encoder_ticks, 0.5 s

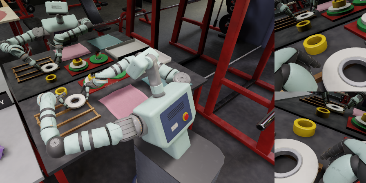R joints 126 24 -86 83 -141 74 -82, 616 175 42, 9 49 -87, 99 -17 1, 53, tips 13 -6 105, 13 82 106, 5 36 62. L joints 67 85 -31 94 121 -65 43, 635 302 43, -7 -49 -87, -99 13 0, 51, tips 13 5 105, 13 -82 106, 5 -36 62. Torso joints 73. Base. Camera -308 611 840, 55 -55 -63, -72 -70 -1
3481,2324,1070,2994,448,2892,1112,53,13,-6,105,13,82,106,5,36,62,2809,3018,1690,3116,3430,1307,2533,51,13,5,105,13,-82,106,5,-36,62,73,0,0,2048

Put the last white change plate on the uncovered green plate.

3469,2296,1063,2965,439,2879,1119,54,13,-6,105,13,85,105,5,36,62,2796,3008,1683,3137,3395,1334,2546,54,13,6,105,13,-85,105,5,-36,62,73,0,0,2048
